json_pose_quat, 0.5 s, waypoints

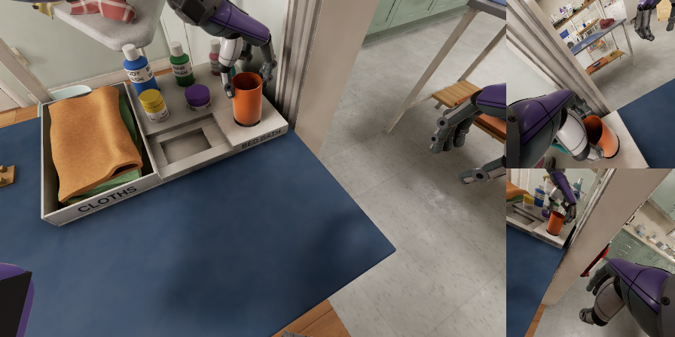R 405 -228 122, 0 0 -100, 94 35 0, 34, tips 15 22 124, 21 71 126, 4 71 125, -12 72 122. L 543 68 108, -2 0 -100, -66 75 1, 49, tips 15 -13 124, 24 -77 125, 6 -76 125, -11 -43 56. Base. Head 8 56. Camera 198 10 355, 55 8 -83, 14 -99 0
{"right": {"position": [0.405, -0.228, 0.122], "rotation": [0.000, 0.570, 0.822, 0.001], "gripper": 0.034, "thumb": [0.015, 0.022, 0.124], "index": [0.021, 0.071, 0.126], "middle": [0.004, 0.071, 0.125], "ring": [-0.012, 0.072, 0.122]}, "left": {"position": [0.543, 0.068, 0.108], "rotation": [0.011, 0.351, -0.936, -0.001], "gripper": 0.049, "thumb": [0.015, -0.013, 0.124], "index": [0.024, -0.077, 0.125], "middle": [0.006, -0.076, 0.125], "ring": [-0.011, -0.043, 0.056]}, "base": [0.000, 0.000, 0.000], "head": [0.138, 0.978]}

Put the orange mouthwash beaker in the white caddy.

{"right": {"thumb": [0.015, 0.022, 0.125], "middle": [0.004, 0.072, 0.126], "ring": [-0.012, 0.071, 0.122]}, "left": {"position": [0.544, 0.069, 0.100], "gripper": 0.034, "thumb": [0.016, -0.032, 0.122], "index": [0.023, -0.067, 0.124], "middle": [0.006, -0.067, 0.123]}, "head": [0.138, 0.975]}
